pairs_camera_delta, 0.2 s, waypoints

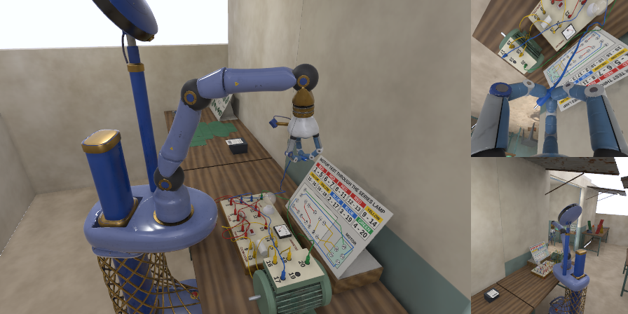R 208 8 835, 9 88 47, 82 -34 46, 6, tips 0 -14 131, 8 7 129, -6 7 130. Base. Camera 909, 1 -88 -48

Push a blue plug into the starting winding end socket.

position x=-2 y=+30 z=-21 rotation rx=-0.6 ry=+1.6 rz=+3.2 grip=-6 thumb thumb_x=+0 thumb_y=+9 thumb_z=-6 index index_x=-6 index_y=-8 index_z=-6 middle middle_x=+5 middle_y=-7 middle_z=-6 | base forward=+0 left=+0 turn_left=+0.0
